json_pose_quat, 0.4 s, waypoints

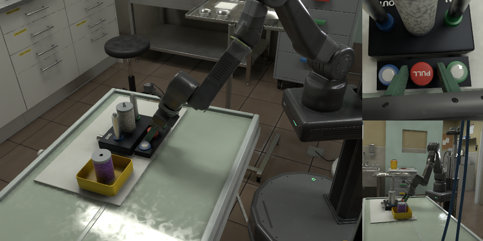R 692 155 45, 46 -20 -87, -41 -91 0, 50. Camera 633 1154 783, -3 -82 -57, -100 6 -4
{"arm": {"position": [0.692, 0.155, 0.045], "rotation": [0.054, 0.945, -0.201, 0.253], "gripper": 0.050}}

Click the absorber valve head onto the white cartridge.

{"arm": {"position": [0.691, 0.156, 0.045], "rotation": [0.054, 0.945, -0.200, 0.252], "gripper": 0.025}}
